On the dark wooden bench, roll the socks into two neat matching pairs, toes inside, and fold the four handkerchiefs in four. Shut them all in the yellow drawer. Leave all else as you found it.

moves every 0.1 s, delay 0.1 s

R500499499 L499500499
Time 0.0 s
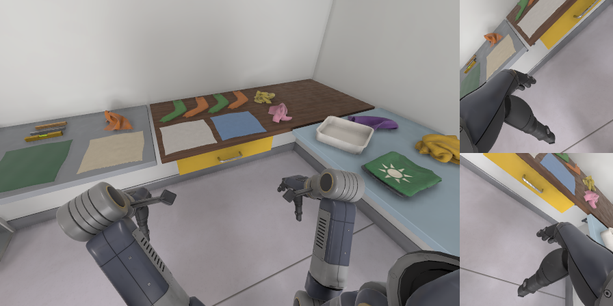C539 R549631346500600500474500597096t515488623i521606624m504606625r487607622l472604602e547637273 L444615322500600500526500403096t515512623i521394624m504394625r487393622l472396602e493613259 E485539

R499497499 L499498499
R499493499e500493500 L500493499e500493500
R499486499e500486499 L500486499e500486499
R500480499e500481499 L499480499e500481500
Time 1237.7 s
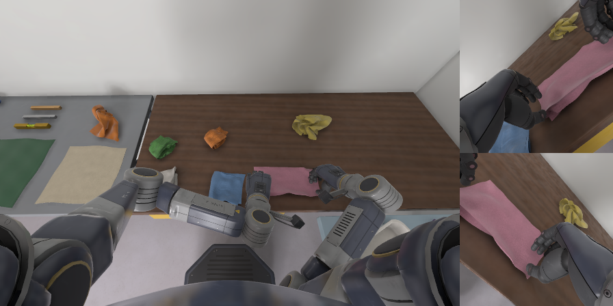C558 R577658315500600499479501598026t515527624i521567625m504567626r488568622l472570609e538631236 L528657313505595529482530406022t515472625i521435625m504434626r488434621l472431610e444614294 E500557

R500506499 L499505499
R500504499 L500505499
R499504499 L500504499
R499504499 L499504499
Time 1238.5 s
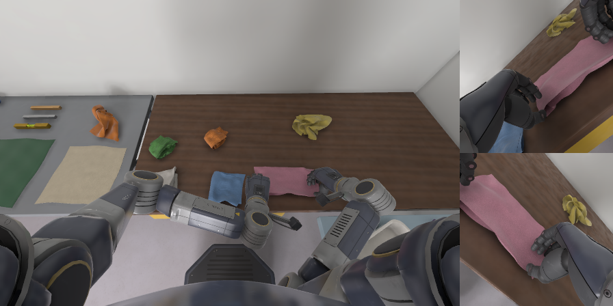C558 R577662315500600499479501598026t515527624i521567625m504567626r488568622l472570609e537630235 L528662313505595529482530406022t515472625i521435625m504434626r488434621l472431610e444615293 E500557

R499503499 L499502499e501498501
L500501499e501499501
hold
R500499500
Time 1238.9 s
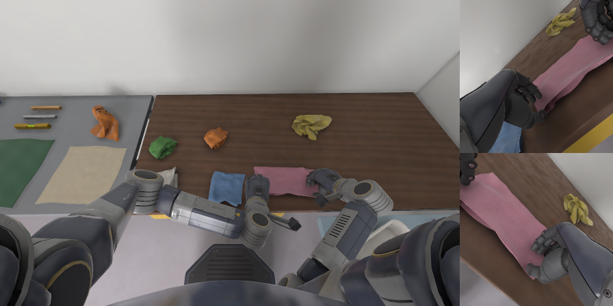C558 R577664315500600499479501598026t515527624i521567625m504567626r488568622l472570609e536630235 L528663313505595529482530406022t515472625i521435625m504434626r488434621l472431610e444614294 E500557

hold
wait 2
L499500500
hold
L499499499
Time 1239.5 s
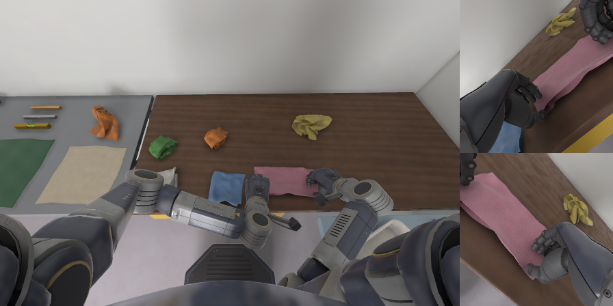C558 R577664315500600499479501598026t515527624i521567625m504567626r488568622l472570609e536630235 L528663313505595529482530406022t515472625i521435625m504434626r488434621l472431610e444614294 E500557

L499499499
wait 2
R499500499
R500501499
R500502499
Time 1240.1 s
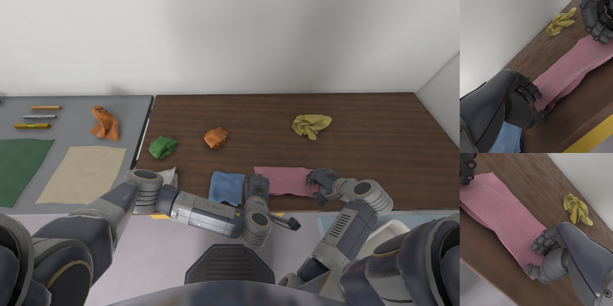C558 R577664315500600499479501598026t515527624i521567625m504567626r488568622l472570609e536630235 L527663313505595529482530406022t515472625i521435625m504434626r488434621l472431610e444614294 E500557

hold
R499501499
R499502499
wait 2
R500503499
hold
R500503498500500500500t501500500
hold
